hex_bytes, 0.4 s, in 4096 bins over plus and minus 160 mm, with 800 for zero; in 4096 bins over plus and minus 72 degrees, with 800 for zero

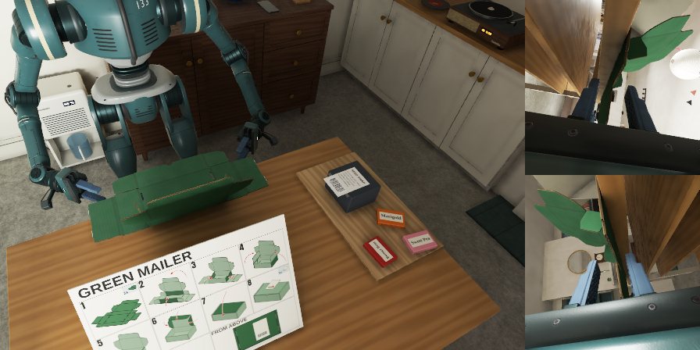R -471 863 687, 94 0 -35, 0 100 -1, 36. L -48 870 880, -34 0 -94, -1 -100 1, 36. Base. Camera 1688, 3 74 67, 100 -4 0

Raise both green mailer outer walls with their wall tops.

8098249E1800800800C827F27FD9E2800800800C81800800800
